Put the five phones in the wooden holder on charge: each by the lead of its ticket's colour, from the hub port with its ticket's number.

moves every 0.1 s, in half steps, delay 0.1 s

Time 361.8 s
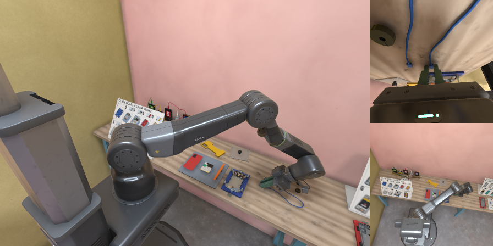C532 R595678398442577528457500410009e560569384

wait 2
R497498497500498500500
R499494494501498497500
R503484492502496495500
R508474492503494492500
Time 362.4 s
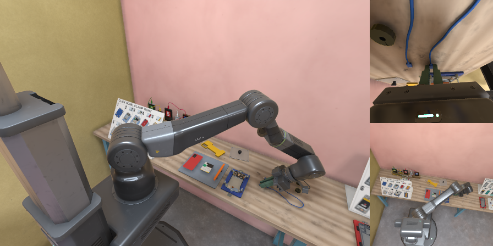C532 R595678398443577528457501410009e559569384

R511466491506492489500
R514460487507490486500
R517452484508488483500
R517446484507486482500
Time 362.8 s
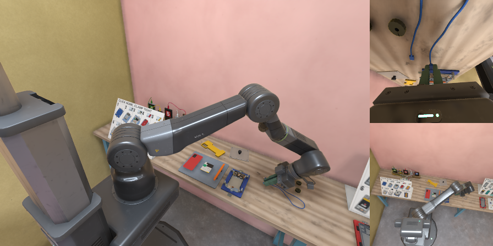C532 R597671396447581528463508407009e558562382

R519438483508484479500
R520432485509480476500
R522424486512478473500
R520420487514478472500
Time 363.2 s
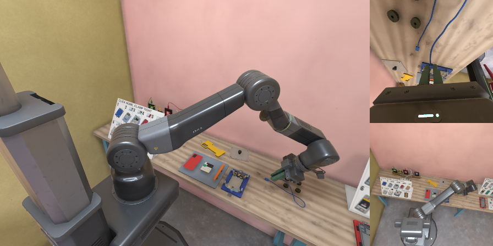C532 R602658392457586527477519404009e553550380

R518416490514478472500
R513414494512478473500
R510414498512478473500
R508414503512478473500
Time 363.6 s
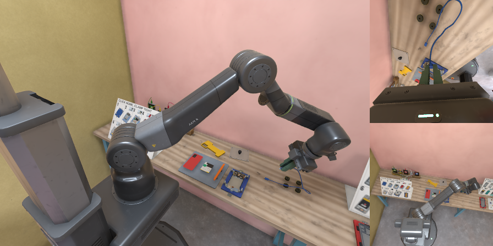C532 R606640390472591530499531405009e545535377

R503412507513478470500
R500410511513478470500
R497410512513478470500
R494412516512478473500
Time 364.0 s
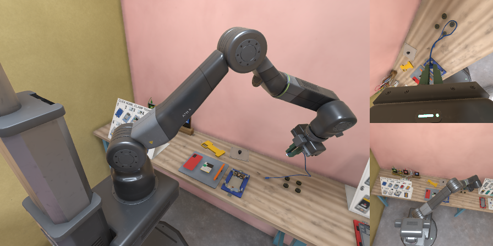C532 R608621392486592536523538410009e534521375

R490414517512478473500
R487416521511478471500
R482418519511478471500
R477422518513478470500
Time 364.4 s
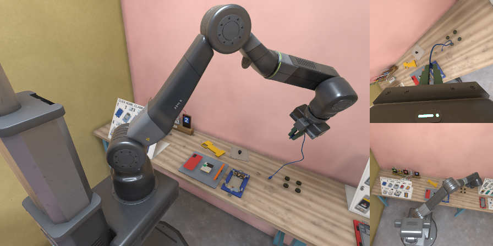C532 R606602396500590543546538420009e522509373

R470430517514478472500
R463436516512478473500
R456444515511478471500
R448452511511476471500
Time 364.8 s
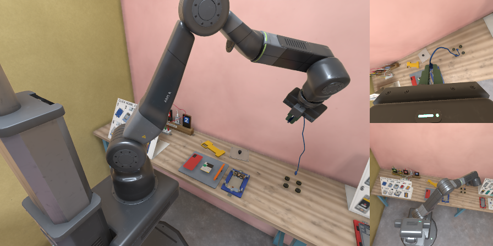C532 R600587400511585552566533433009e508500371

R439460509510476472500
R434468509510478472500
R431476508510478474500
R431482506509478476500
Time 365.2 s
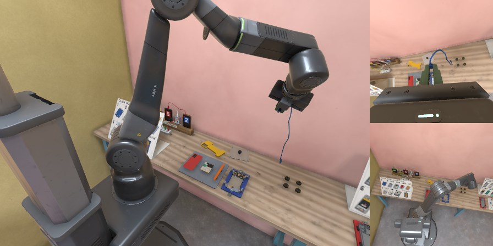C532 R588578402519577561583521448009e492493368

R434488503508480479500
R438494503507484482500
R444496502504486485500
R449498503503488486500
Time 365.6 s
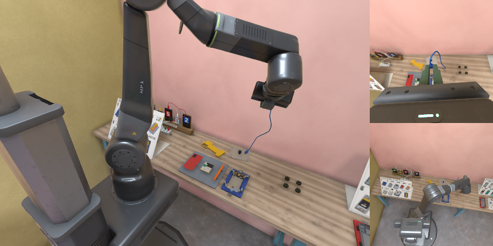C532 R574575403522569569592509462009e479489366

R457500501503490488500
R465500500503492492500
R476500500502494495500
R486500502502496495500
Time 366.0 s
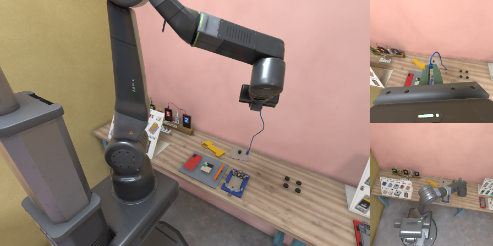C532 R564575403523565573595501469009e470488365

R492500501
R496500502
hold
hold
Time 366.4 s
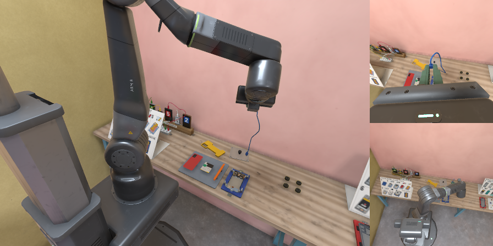C532 R563575403523564573596499471009e469488365

hold
hold
hold
R500500500
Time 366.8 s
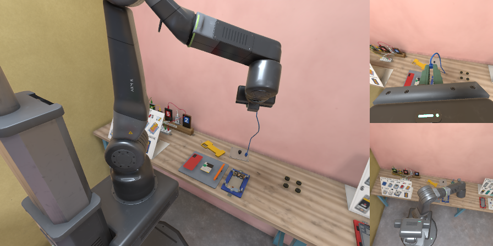C532 R563575403523564573596500471009e469488365

hold
hold
hold
B500501500
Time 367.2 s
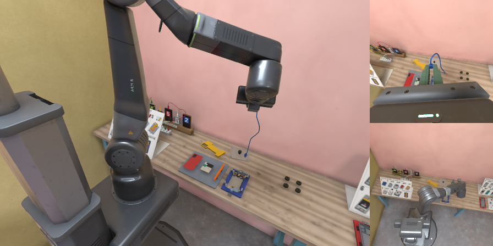C532 R563576403523564573596500471009e470488365

B500505500
B500515500
B500527500
R493498505 B500538499
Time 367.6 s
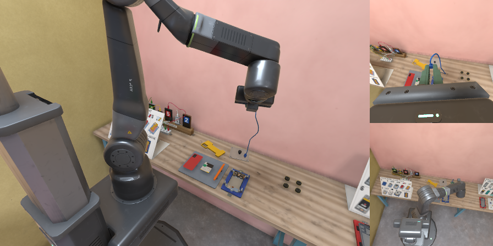C532 R561576404523564574596500471009e467488366

B500547499
B500554499
B500559499
B500563499
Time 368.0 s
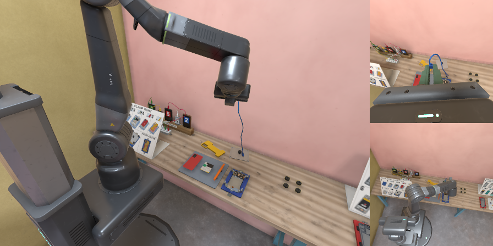C532 R541576416523564573596500470009e445488380

B500565499
B500564499
B500561499
B500557500
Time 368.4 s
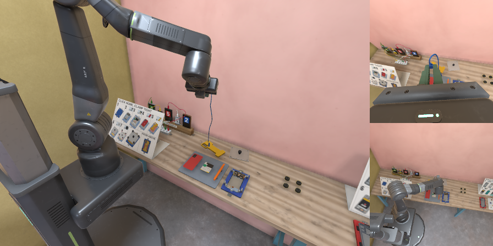C532 R520576430523564573595499470009e427488392

B500550500
B500542499
B500532499
B500522500
